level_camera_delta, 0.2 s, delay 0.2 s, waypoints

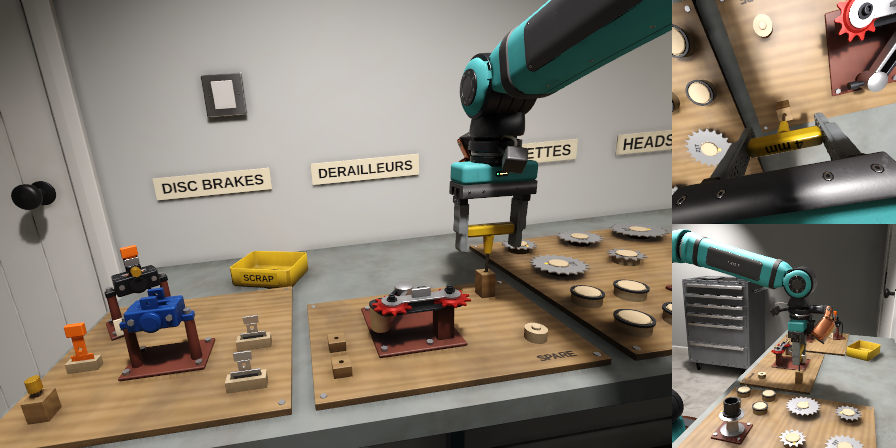R 220 188 524, -3 100 1, -99 -3 -11, 75. Camera 1108, -2 26 96, 100 8 0

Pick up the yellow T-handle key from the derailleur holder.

R498468500500500500490
